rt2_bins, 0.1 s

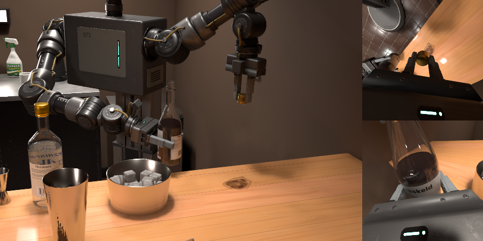R 329 417 103, -15 97 -18, 99 15 0, 71. L 224 585 239, 0 -1 -100, 28 96 -1, 30. Camera 1399 985 582, -84 -43 -32, -46 89 3

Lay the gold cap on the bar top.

0 128 128 128 128 128 128 113 121 140 112 128 128 128 255
